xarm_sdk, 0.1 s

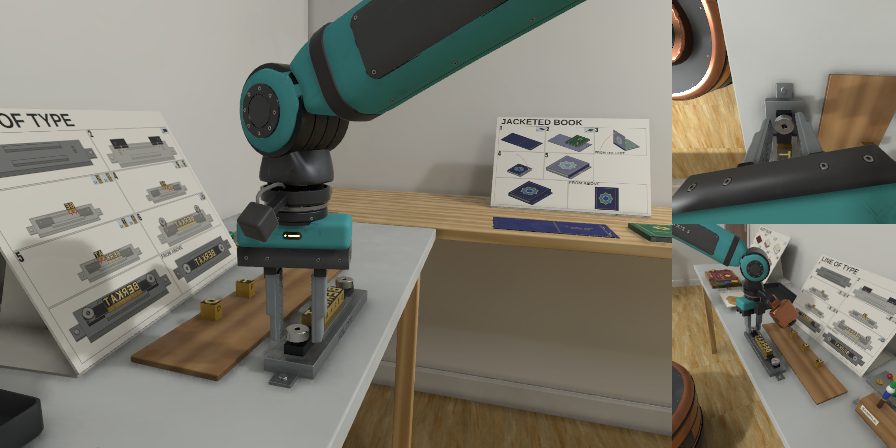R 549 -147 43, -1 0 -100, 95 31 -1, 32. Camera 330 274 262, 38 -90 -22, -92 -39 1
arm.set_servo_cartesian([549.3, -146.7, 42.5, -179.6, -0.1, 108.3])
arm.set_gripper_position(248)

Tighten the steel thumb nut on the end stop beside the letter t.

arm.set_servo_cartesian([549.0, -147.4, 42.4, -180.1, 0.0, 144.3])
